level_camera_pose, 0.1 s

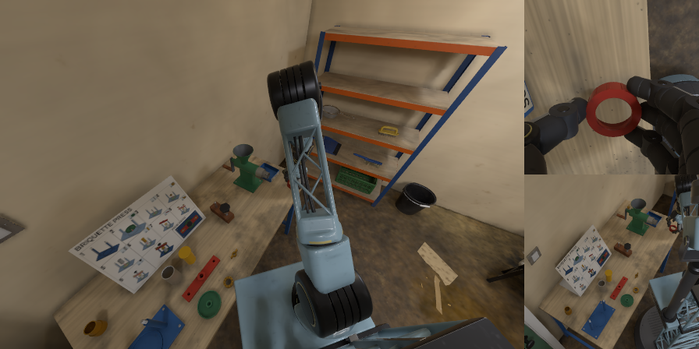R 184 810 708, -8 100 2, 72 7 -69, 54, tips 0 -37 176, 30 25 177, 0 40 178, -30 26 177. Camera 1694, 0 72 69, 100 0 0
R546702427492600502572507431054t500500500i500500500m500500500r500500500

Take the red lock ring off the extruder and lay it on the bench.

R548708427502600500573498432039t500524493i500493498m500481496r500491497
